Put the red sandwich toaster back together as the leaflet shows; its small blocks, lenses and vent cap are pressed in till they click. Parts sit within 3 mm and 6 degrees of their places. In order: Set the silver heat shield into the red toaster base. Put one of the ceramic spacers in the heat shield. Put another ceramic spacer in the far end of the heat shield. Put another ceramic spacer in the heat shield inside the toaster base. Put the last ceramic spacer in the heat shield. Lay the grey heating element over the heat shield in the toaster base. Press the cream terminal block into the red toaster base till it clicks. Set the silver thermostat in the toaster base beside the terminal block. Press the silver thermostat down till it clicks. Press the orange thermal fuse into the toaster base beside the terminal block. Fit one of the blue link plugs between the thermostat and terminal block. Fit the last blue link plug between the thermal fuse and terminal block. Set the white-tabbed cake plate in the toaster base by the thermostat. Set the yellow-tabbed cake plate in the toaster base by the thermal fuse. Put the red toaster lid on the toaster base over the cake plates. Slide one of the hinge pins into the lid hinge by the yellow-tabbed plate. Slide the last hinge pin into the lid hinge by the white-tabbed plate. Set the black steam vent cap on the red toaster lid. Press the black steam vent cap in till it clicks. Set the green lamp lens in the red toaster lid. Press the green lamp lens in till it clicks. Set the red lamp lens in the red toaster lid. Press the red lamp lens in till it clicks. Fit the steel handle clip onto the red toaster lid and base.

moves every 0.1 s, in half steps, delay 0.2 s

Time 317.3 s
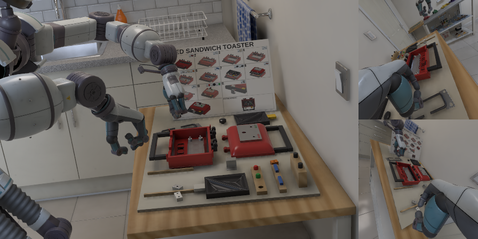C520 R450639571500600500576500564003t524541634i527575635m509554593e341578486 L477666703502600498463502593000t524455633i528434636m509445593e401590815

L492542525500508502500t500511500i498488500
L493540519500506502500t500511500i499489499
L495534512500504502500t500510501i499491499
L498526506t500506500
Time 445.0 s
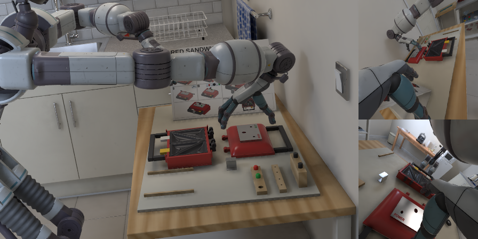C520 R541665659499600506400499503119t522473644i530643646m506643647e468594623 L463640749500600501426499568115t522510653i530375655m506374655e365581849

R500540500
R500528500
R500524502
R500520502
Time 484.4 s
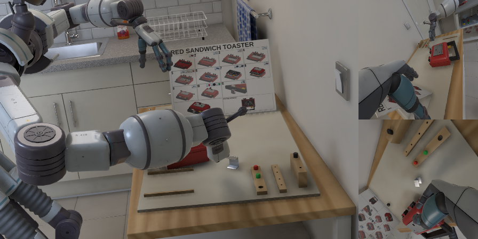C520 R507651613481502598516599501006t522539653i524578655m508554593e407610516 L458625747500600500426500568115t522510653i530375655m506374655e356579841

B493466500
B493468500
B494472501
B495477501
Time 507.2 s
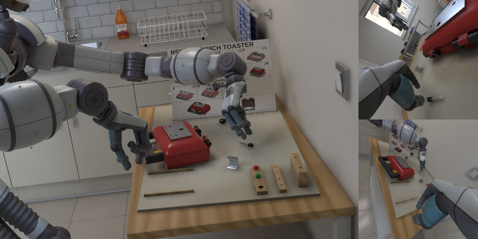C520 R453639558500600500576500565006t522539653i524578655m508554593e346579470 L537667653537588470547510587011t521464653i523419655m509446593e439624751

L512512505503534488500
L512510505503532488500
L510510505503524490500
L508506503502516494500
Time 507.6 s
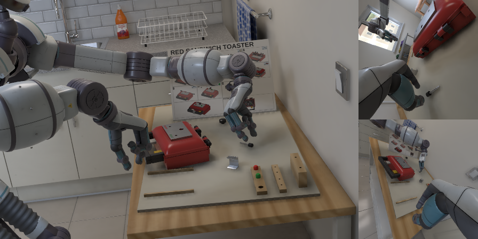C520 R453639558500600500576500565006t522539653i524578655m508554593e346579470 L539670654536585461569504572011t521464653i523419655m509446593e444623744

L504502502502510496500
hold
L498500500500500500500
hold
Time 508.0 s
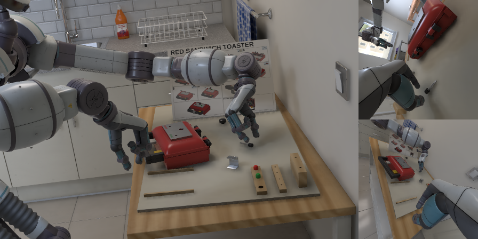C520 R453639558500600500576500565006t522539653i524578655m508554593e346579470 L541671655535584457577500563011t521464653i523419655m509446593e446622739

hold
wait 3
L502506500498498504500
L502510500495496508500
L500512502495494508500
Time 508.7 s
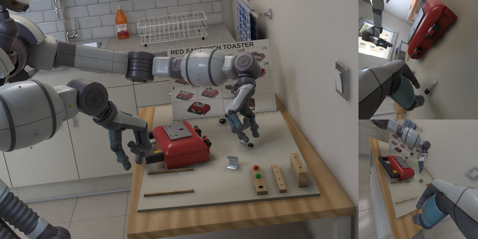C520 R453639558500600500576500565006t522539653i524578655m508554593e346579470 L541671655534584457577501564011t521464653i523419655m509446593e446622739

L500512502495494508500
L500512502493496508500
L500512500496496506500
L500512502
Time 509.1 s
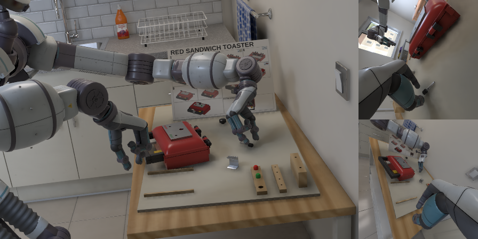C520 R453639558500600500576500565006t522539653i524578655m508554593e346579470 L541673655531584455574508566011t521464653i523419655m509446593e446624738

L500512500
L500510500
L500510500
hold
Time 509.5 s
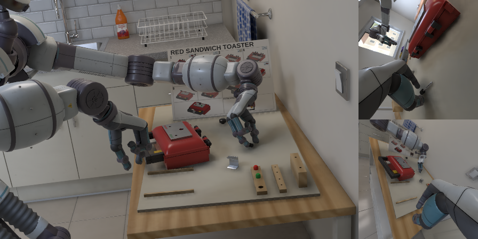C520 R453639558500600500576500565006t522539653i524578655m508554593e346579470 L540676655530584455573510567011t521464653i523419655m509446593e446625737

L500506500
L500500500
hold
hold
hold
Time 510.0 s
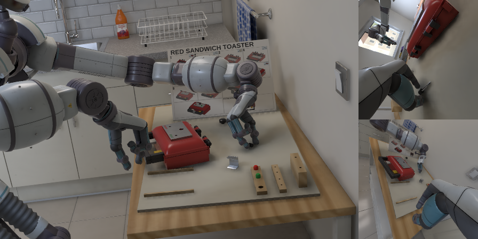C520 R453639558500600500576500565006t522539653i524578655m508554593e346579470 L540677655530584455573510568011t521464653i523419655m509446593e445626737

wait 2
L500502500502500498500t500498500i500502500
L498502500504500494500t500496500i500504500
L498502500t500496500
Lt500496500i500504500
Lt500496500i500504500
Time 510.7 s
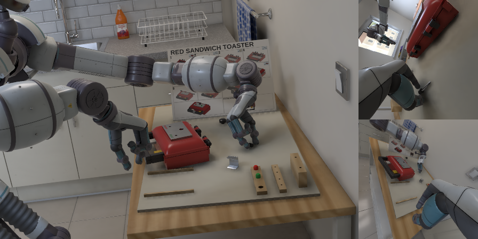C520 R453639558500600500576500565006t522539653i524578655m508554593e346579470 L540677655532584456573507568009t521462653i523421655m509446593e445626738

Lt500496500i500504500
Lt500496500i500504500
Lt500496500i500504500
Lt501500500i500501500
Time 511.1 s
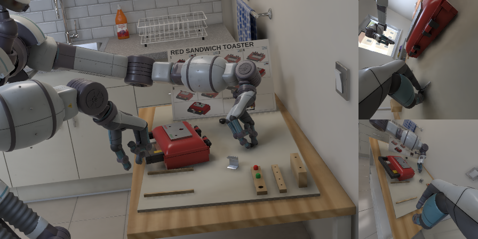C520 R453639558500600500576500565006t522539653i524578655m508554593e346579470 L540677655532584457573507568002t521458653i524425655m509446593e445626738

Lt501497499i501504499m500500499
Lt501493497i501508497m500500496
Lt501494498i501506498
L500496500t501494498i501506498m500500496
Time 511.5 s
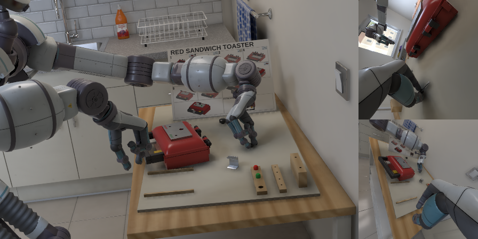C520 R453639558500600500576500565006t522539653i524578655m508554593e346579470 L540677655532584457573507568000t521457653i524427655m509446593e445626738

L500492500t501495499m500500496
L500488500
L500488500
L500488500m500500498
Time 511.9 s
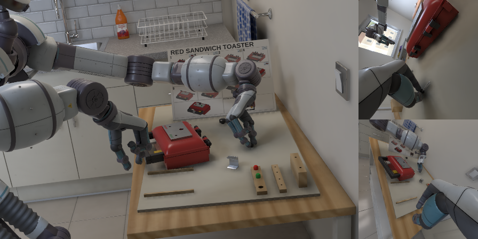C520 R453639558500600500576500565006t522539653i524578655m508554593e346579470 L540676655532584457573507568000t521453652i525430654m509445587e445626738

L500490500t500498500i500502500m500500497
L500494500t499504502i499496502m500500508
Lt500500501i500499501
Lt500498501i500502501
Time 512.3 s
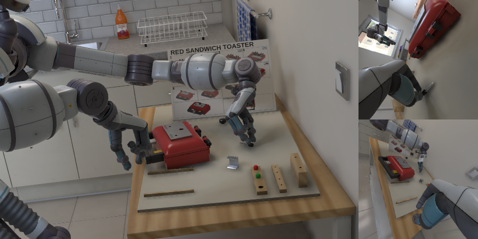C520 R453639558500600500576500565006t522539653i524578655m508554593e346579470 L540674655532584457573507568000t522451652i525433653m509445584e445625739

Lt500495500
Lt500497500i500503500
Lt500507502i499489502
Lt500524503i497469503
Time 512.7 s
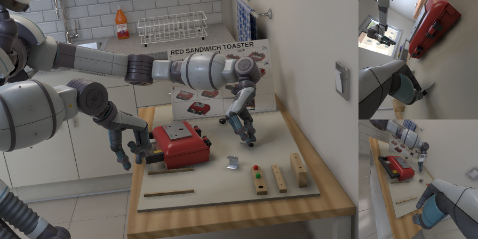C520 R453639558500600500576500565006t522539653i524578655m508554593e346579470 L540674655532584457573507568000t521451653i525432655m509446593e445625739

Lt500546502i497452501
Lt500552497i498453496
Lt501537496i500472495
Lt500522496i500484496
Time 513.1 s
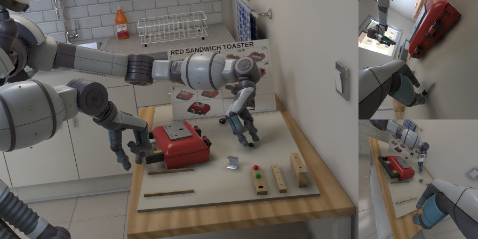C520 R453639558500600500576500565006t522539653i524578655m508554593e346579470 L540674655532584457573507568028t521473657i522403659m509445593e445625739

hold
Lt500505499
hold
Lt500501500
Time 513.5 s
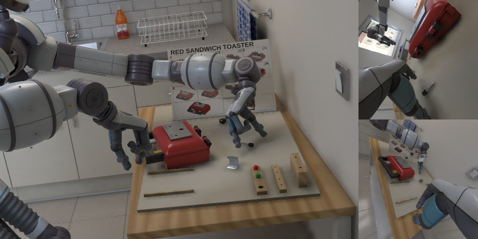C520 R453639558500600500576500565006t522539653i524578655m508554593e346579470 L540674655532584457573507568081t521512652i521374654m509445593e445625739

Lt500493502i500503501
L500498500502500502500t500490501i500506501
L500498500504500504500t500488501i500509501
L502498498506500504500t500490500i500510500
L502498498508500505500t500491500i500510500
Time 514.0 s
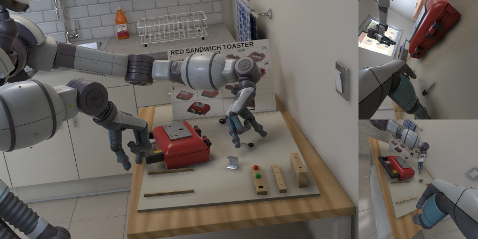C520 R453639558500600500576500565006t522539653i524578655m508554593e346579470 L540673655532584457573507568077t521508653i521376654m509445593e445625739

L502496498508500507500t500491500i500510500
L502496498510500507500t500490500i500510500
L502496496510500507500t500491498i500511494
L502496496511500509500t501490491i501511488
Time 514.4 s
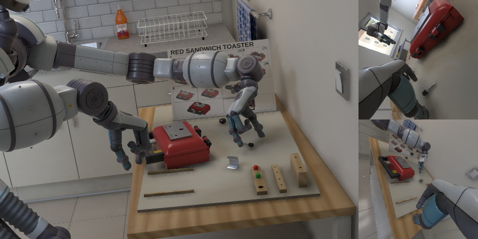C520 R453639558500600500576500565006t522539653i524578655m508554593e346579470 L540673655528588461573507568058t521496654i522389655m509445593e447622736

L502498498511500509500t502490485i503510484
L504498496511500509500t502491482i503508486
L502500496511498509500t501494488i502508492
L502498496511498509500t500493494i501509497
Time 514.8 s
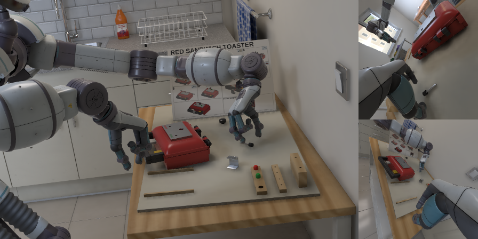C520 R453639558500600500576500565006t522539653i524578655m508554593e346579470 L541672655523592468573506568036t523482645i523405643m509445593e450619731

L502498498511500509500t500491498i500505499
L504500498510500507500t500491499i500505500
L504502498510500507500i500505500
L502502496510500507500t500499500
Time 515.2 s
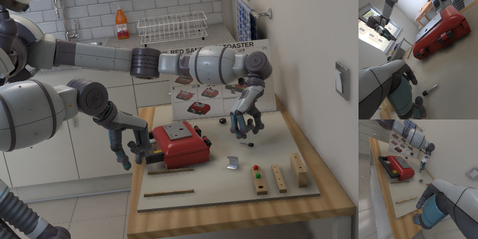C520 R453639558500600500576500565006t522539653i524578655m508554593e346579470 L541672654517595475572505569022t524472633i525415635m509445593e453615725

L502502498508500507500t501500500i500502500
L502506498506500504500t500499500
L502506498506500504500t501500500
L502504498506500504500t500499499i500503499m500500499
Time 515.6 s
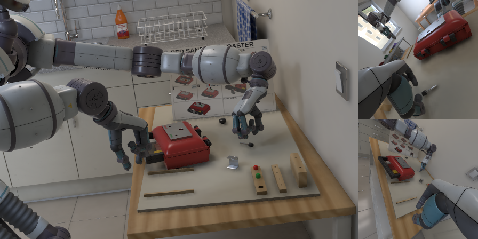C520 R453639558500600500576500565006t522539653i524578655m508554593e346579470 L541673654512597481572504569015t524467633i526419635m509445593e456613719

L500502496506500502500t500499500i500500501m499500500
L500504498506500502500t500498500i500501500m500500499
L502506500506498504500i500498501m500500501
L502506500504498504500i500499500
